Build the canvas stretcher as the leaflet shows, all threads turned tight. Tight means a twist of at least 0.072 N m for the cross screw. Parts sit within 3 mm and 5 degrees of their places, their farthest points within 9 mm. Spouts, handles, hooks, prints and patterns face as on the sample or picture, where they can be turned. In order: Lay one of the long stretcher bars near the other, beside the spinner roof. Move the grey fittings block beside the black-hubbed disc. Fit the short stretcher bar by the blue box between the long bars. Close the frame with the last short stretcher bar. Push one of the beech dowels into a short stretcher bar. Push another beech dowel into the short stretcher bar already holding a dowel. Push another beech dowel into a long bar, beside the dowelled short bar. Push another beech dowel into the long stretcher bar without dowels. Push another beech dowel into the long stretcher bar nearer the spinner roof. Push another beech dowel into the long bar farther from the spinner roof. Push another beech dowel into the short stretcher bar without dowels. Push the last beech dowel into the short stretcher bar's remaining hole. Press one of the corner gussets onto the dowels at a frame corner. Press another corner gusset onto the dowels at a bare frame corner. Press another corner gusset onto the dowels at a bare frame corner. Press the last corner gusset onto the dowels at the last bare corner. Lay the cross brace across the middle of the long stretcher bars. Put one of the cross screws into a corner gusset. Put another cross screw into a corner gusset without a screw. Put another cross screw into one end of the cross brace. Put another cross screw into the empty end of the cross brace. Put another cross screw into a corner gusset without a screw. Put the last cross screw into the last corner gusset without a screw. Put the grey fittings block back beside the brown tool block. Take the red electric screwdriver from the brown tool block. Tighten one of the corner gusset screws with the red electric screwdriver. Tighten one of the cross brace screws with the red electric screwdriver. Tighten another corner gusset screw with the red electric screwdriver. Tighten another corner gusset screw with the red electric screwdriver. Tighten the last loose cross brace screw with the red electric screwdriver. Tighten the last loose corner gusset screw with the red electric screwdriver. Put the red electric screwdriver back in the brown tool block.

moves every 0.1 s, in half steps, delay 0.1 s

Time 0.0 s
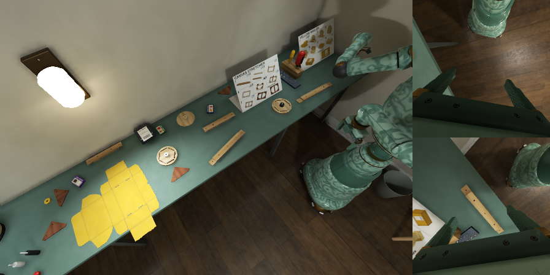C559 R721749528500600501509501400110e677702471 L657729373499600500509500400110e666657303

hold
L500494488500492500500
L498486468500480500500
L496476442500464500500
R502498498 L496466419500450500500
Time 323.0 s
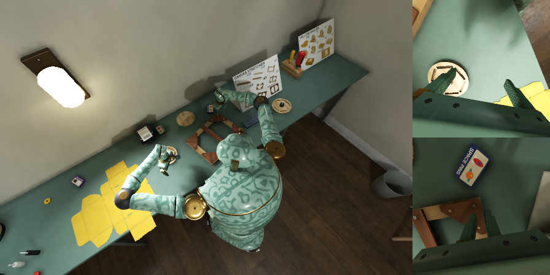C559 R501791478497599510565494576022e563721434 L414781362500600501475501403108e388711296

R613492498495488497500
R616498499498488498500
R616500499498488498500e592494479
R615500497495488497500e585494474
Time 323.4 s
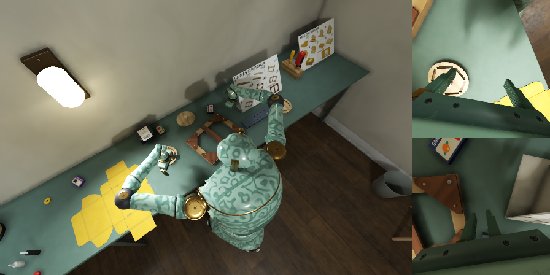C559 R524788477498600507558495582022e583718431 L414781362500600501475501403108e388711296

R615498497495488497500e580498471
R615498497497488496500
R616498499497488496500
R613500498497488496500
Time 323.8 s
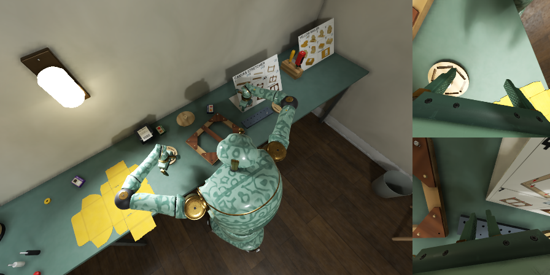C559 R548788476498600505550497586022e600718425 L414780362500600501475501403108e388711295

R613502498495488497500
R615502497497490496500
R614506500497490496500
R608514499497488496500
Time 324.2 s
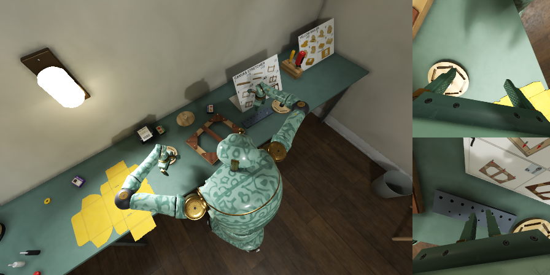C559 R572789476500600502543498590022e614721417 L414781362500600501475501403108e388711296

R585530499496486499500
R558544498496486499500
R530542499
R512530500
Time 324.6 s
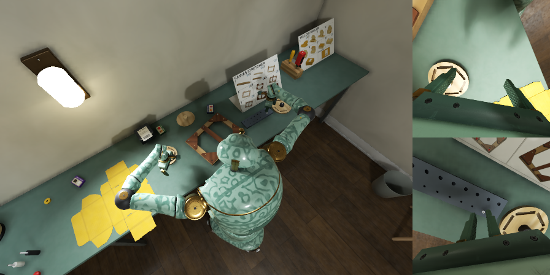C559 R589794475500600499534501594022e620725412 L414780362500600501475501403108e388711296

R502514500
hold
hold
hold
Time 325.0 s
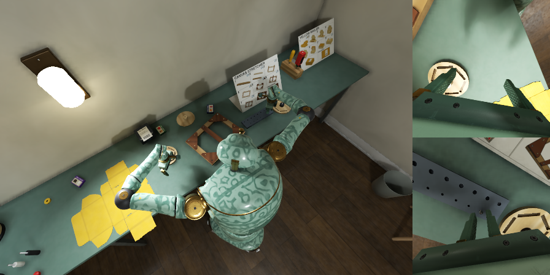C559 R591799475500600499533501594022e620726412 L414780362500600501475501403108e388711296

hold
R498506498
R496514499
R498516498
R500512500
hold
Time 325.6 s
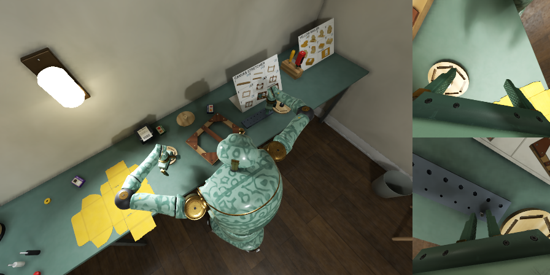C559 R590801475501600499533501594022e619726412 L414780362500600501475501403108e388711296

hold
hold
R500498500500498500478
hold
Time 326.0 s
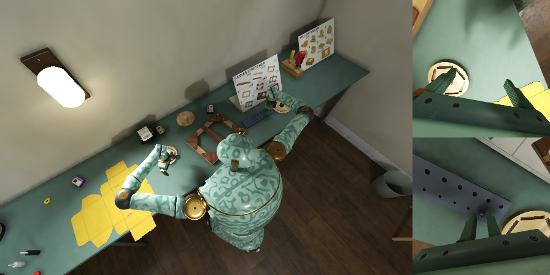C559 R590802475501600499533501594022e619726413 L414780362500600501475501403108e388711296

hold
R500500498
hold
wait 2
R500478498
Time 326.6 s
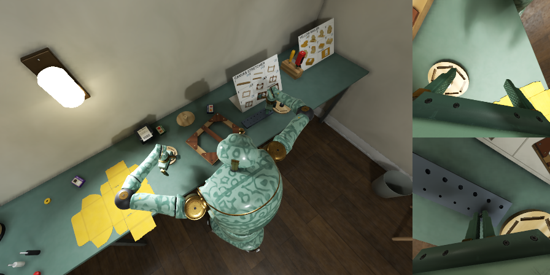C559 R590802475501600499532501595008e619726413 L414780362500600501475501403108e388711296

R493458493
R465454474
R436468451
R420482437
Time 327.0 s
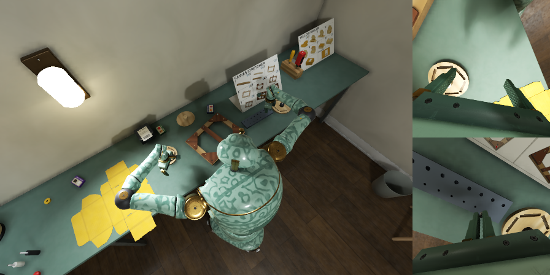C559 R585795472501600499532500595008e621725411 L414780362500600501475501403108e388711296

R413490433
R410496431
R410498431
R410498429
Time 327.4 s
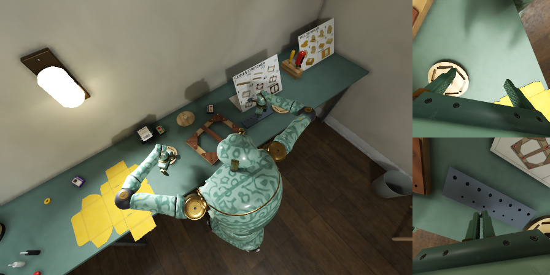C559 R565793457501600499532500595008e620725412 L414780362500600501475501403108e388711296

R410498429e467484528
R410498431
R411498433
R420498439
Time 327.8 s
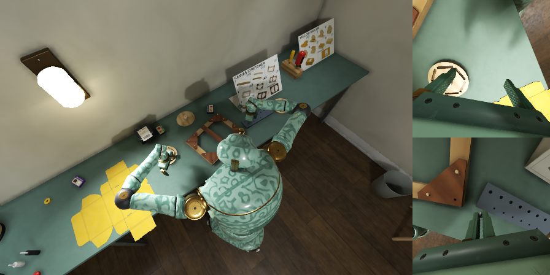C559 R549793445502600500532500595008e615722416 L414780362500600501475501403108e388711296

R434500449
R459506467
R481514483
R493510493
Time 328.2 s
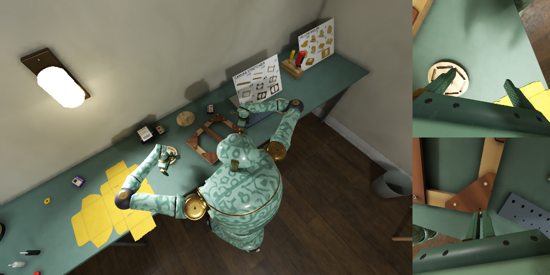C559 R538793436502600499532500595008e606721422 L414781362500600501475501403108e388711296

hold
hold
hold
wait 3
R502502500502500502500
